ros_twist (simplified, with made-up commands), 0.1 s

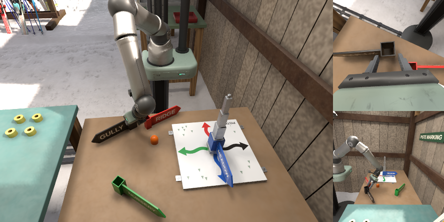R 443 -168 73, -48 -29 -83, -52 85 0, 55. Base. Camera 1100 -88 740, -72 9 -69, 11 99 1

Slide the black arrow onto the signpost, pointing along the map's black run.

twist: {linear: {x: -0.024, y: -0.011, z: -0.112}, angular: {x: 0.00, y: 0.00, z: 0.00}}
gripper: {position: 0.055}
cmd_vel: {linear: {x: 0.000, y: 0.000}, angular: {z: 0.00}}
